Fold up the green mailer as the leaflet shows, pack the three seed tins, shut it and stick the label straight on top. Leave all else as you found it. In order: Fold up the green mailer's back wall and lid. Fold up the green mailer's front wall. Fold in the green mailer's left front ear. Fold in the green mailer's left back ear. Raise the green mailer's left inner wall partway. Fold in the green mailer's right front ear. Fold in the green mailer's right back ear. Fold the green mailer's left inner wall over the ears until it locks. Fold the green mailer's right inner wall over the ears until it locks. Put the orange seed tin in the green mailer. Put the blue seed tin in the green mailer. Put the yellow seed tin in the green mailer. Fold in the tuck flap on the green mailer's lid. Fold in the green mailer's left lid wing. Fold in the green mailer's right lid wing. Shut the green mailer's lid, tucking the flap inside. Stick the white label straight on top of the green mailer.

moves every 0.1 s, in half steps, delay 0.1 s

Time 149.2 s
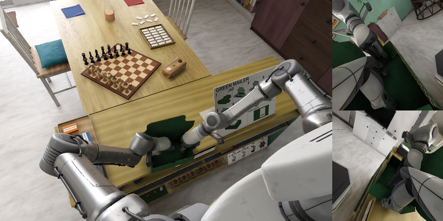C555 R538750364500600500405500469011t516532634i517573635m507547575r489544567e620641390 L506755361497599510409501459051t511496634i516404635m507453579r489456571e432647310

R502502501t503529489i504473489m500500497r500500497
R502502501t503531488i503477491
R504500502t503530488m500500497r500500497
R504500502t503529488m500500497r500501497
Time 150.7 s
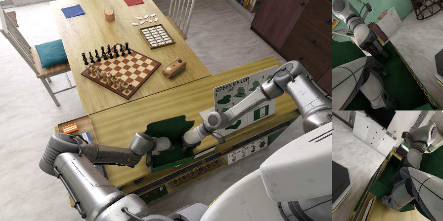C555 R539750365499600500405499469004t517539633i518570635m507548568r489546560e623641389 L506755361497599510409501459051t511495634i516404635m507453579r489456571e433647310

R504500502t500524490
R504498502t500524490
R504496502t500524490
R504494502t500524490i503472489
Rt500524490
R504492502t500524490
R504490502t500524490
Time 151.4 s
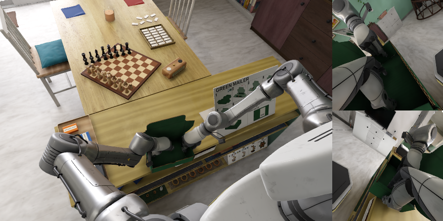C555 R540750365499600500405499468004t517539633i516569635m507548568r489546560e623641389 L506755361497599510409501459051t511495634i515404635m507453579r489456571e432647310

Rt500524490
Rt500523489i505472488
Rt500523489
Rt500523490
Rt500523490
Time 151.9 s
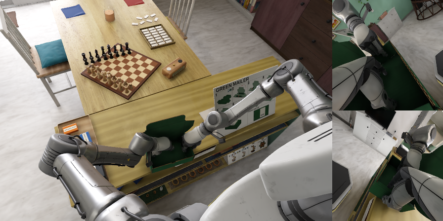C555 R540750365499600500405500468004t517539633i517570635m507548568r489546560e623640390 L506754361497599510409502459051t511495634i515404635m507453579r489456571e432647310

Ri503490499
Ri504488496
Ri503487496
Rt504519492i502485496
hold
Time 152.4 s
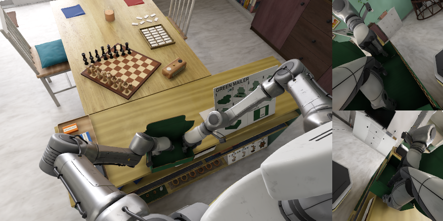C555 R540750366500600500405500469003t517542632i520573636m507548568r489546560e623640390 L507755361497599510409501459051t511496634i516404635m507453579r489456571e432647310

Ri502485497
Ri502486497
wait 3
R491502496t502510496i500492498
R486510493t500501500i500499500
R486514493t500501500i500501500
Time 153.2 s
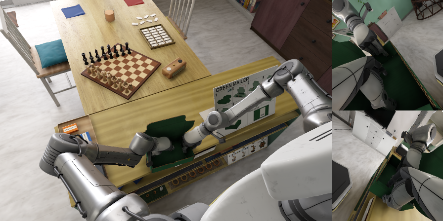C555 R540750365500600500405500469004t517540633i521573636m507548568r489546560e623640390 L506755361497599510409501459051t511496634i516404635m507453579r489456571e432647310

R487516494t500502499i500503500
R490512497t500503499i500503500
hold
Rt501506498i501501500
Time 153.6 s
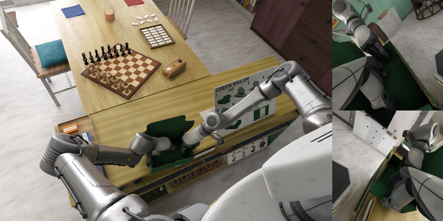C555 R539752365500600500405500469011t516535634i521575636m507548568r489546560e621642389 L507755361497599510409501459051t511496634i516405635m507453579r489456571e432647310

Rt499500500i497499499m499499512r500497511
Rt500505499i496493498m499499511
R498506499t501514496i498483495m499500508r500499506
R502508501t503527490i502474491m500501502r500501498
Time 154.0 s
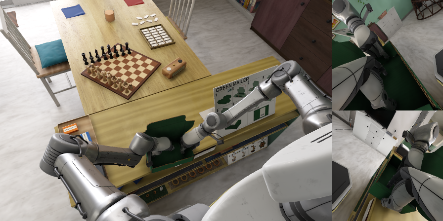C555 R538751365500600500405500469011t516533634i518574635m507546572r489543569e621642390 L506755361497599510409501459051t511496634i516404635m507453579r489456571e432647310

R504508502t503531487i503474490m500502499r500500497
R505508503t503531487i503477491m500501498r500500497
R507508503t502530487i503478492m500500498r500500497
R509506504t502529488m500500498
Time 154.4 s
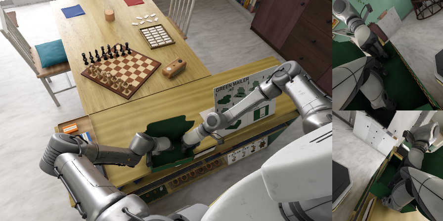C555 R539751365500600500405500468006t516536633i517569634m507549570r489544566e621642389 L506755361497599510409501459051t511495634i516404635m507453579r489456571e433647310

Rt502528488r500501497
R507508503t501527489i504475491r500501497
R509506504t501526489
R512506503t500525489r500501498
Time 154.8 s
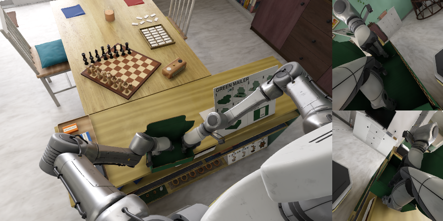C555 R539751365499600500405499468005t517539633i518571634m507549568r489545562e623642389 L506755361497599510409501459051t511495634i516403635m507453579r489456571e433647310

R513508504t500524489i503473490
R515506505t499523490r500502499
R519506507t499523490
R519506507t498522490
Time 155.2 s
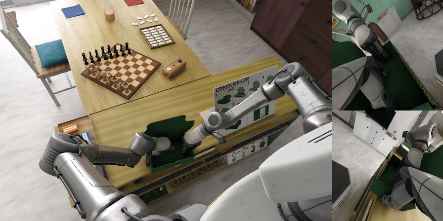C555 R540751365499600500405499468004t517541632i517573635m507549568r489546560e625643388 L506755361496599510409501459050t511494634i516403635m507453579r489456571e433647310

R513508504t502522490
R505508503t502521490
R502508501t502521490
R498508499t502521490
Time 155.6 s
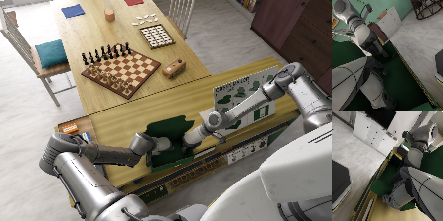C555 R540751365499600500405499468003t517542632i517574635m507549568r489547560e625643388 L506755361496599510409501459051t511495634i516403635m507453579r489456571e433647310

Rt502522490
Rt502523490i504472490
R502506501t502524489
Rt502524489
Rt502524489
R504504500t502524489
R508500502t503524489
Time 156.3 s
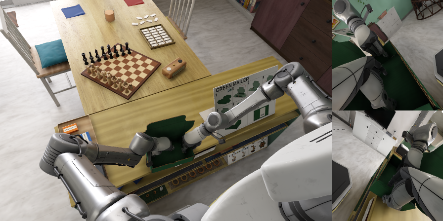C555 R540751365499600500405499469004t517541632i519573635m507549568r489547560e624642389 L506755361497599510409501459051t511496634i516404635m507453579r489456571e433647310

R512498503t503524489
R515496505t503523490
R518496504t502522490 L497524496
R520496505t502520491i502469489
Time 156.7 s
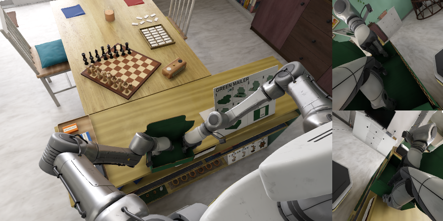C555 R541751366499600500405499469002t518544632i519575635m507549568r489547560e625642389 L506755361497599510409501459050t511495634i516403635m507453579r489456571e433647310

R520496505t502517492
R520496505t501517491i503466488
R519498507t501516492
R517498506t501515492
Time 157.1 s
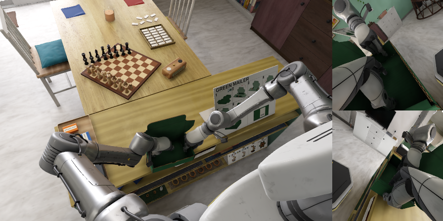C555 R543750366499600500405499468000t518548631i516578636m507549568r489547560e627641388 L506755361496599510409501459049t512492634i515402635m507453579r489456571e433646311

R515498505t500515492
Rt500515492
Rt500515492
Rt500515493
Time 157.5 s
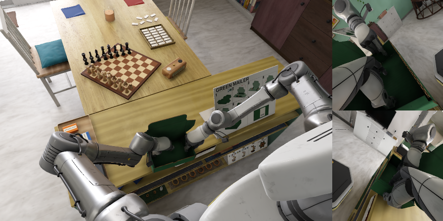C555 R544750367500600500405500468000t518548630i517578636m507549568r489547560e627641388 L506755361496599510409500459045t512489634i515403635m507453579r489456571e433646311

R511498501499500502500t500515493
R511498501495500511500t500515493
R511498501492500521500t500515492e588572440
R512498503490500526500t501516492e595588421
R513498504490500526500t501519491i504467488m500499499e584584416
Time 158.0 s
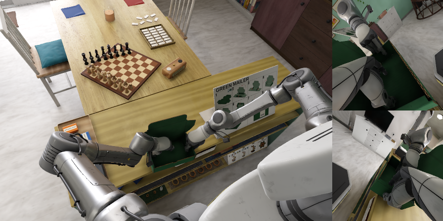C555 R543750366492600498406492468000t518547631i517575636m507549568r489547560e636648383 L506755361496599510409500459045t512489634i516403635m507453579r489456571e433646311

R512496503490502526500t501519491e567572421
R509496504492502525500t501519491
R509496504493502523500t501519490
R509494504493502519500t501520490
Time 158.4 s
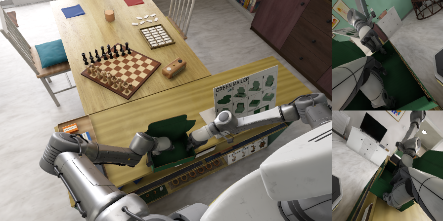C555 R544750366475596491409474469000t518547631i516573636m507549568r489547560e648663368 L506754361496599510409501459045t512489634i516403635m507453579r489456571e433647310

R507494503496502513500t501519490
Rt501519491i505471489
Rt501519491
Rt501519491
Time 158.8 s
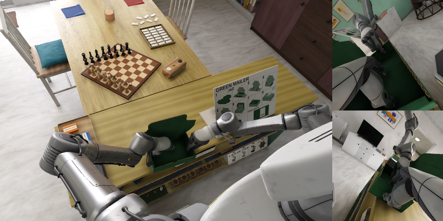C555 R544750367467594489411465470000t518548631i516572636m507549568r489547560e651668362 L507754362497599510409501459045t512490634i515404635m507453579r489456571e433647310

Rt501519491
R510492503497500507500t501519491
R513492504494500513500t501519490
R515492505493502514500t500519491
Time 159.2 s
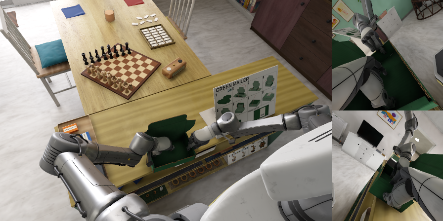C555 R544750367466593488412464470000t518548631i516572636m507549568r489547560e652669361 L507754362497599510409501459045t512490634i515404635m507453579r489456571e433647310

R517492506495502515500t501517492i506469488
R519490507496502513500t501516492
R517490506497500512500t501515492i503468487
R514492502497500507500t501514493i493469487
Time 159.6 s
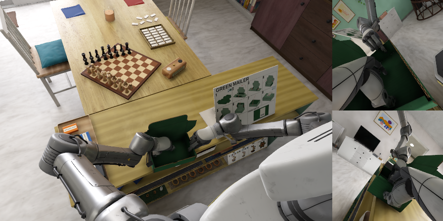C555 R545750367457589486415455472000t519550630i528573637m507548568r489547560e654673356 L507754361497599510409502459043t512487634i516402635m507453579r489456571e432647310

R513492502497498505500t501515492i491471487
Rt501515492
Rt500515493i495469487
R508492502499498502500t500515493
